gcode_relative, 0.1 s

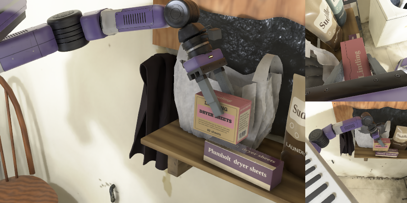R 243 -737 162, -41 -40 -82, -69 72 0, 59. Camera -670 -472 570, 92 -8 -39, -8 -100 2

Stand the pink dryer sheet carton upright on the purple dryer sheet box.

G91 G1 X-13.3 Y-13.0 Z-3.2 A0.1 B0.3 C-0.2 S56.7
